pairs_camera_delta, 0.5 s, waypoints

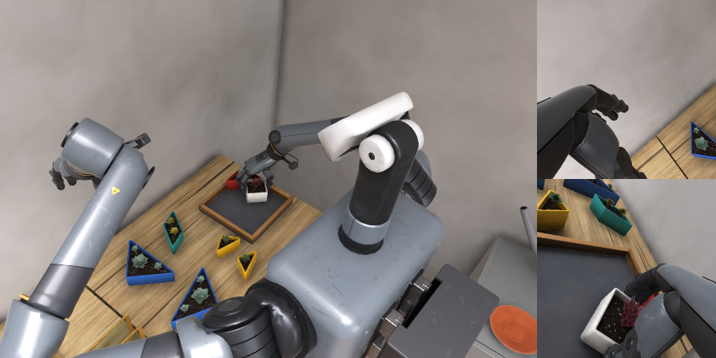R -41 24 1473, -5 71 70, -99 7 -14, 64, tips 16 7 124, 27 87 125, 6 87 124, -13 42 57. L -344 26 860, -5 71 71, 73 51 -46, 96, tips 17 13 122, 29 -106 123, 6 -107 125, -18 -107 121. Base. Camera 1117, 6 -70 -71

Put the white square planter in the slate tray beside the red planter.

R: position x=+0 y=+1 z=+3 rotation rx=+0.2 ry=-0.2 rz=+0.1 grip=-15 thumb thumb_x=+1 thumb_y=+4 thumb_z=+0 index index_x=+0 index_y=-2 index_z=+0 middle middle_x=+0 middle_y=-2 middle_z=+0 ring ring_x=+0 ring_y=+1 ring_z=-1 | L: position x=+0 y=+0 z=+0 | base forward=+0 left=+0 turn_left=+0.0
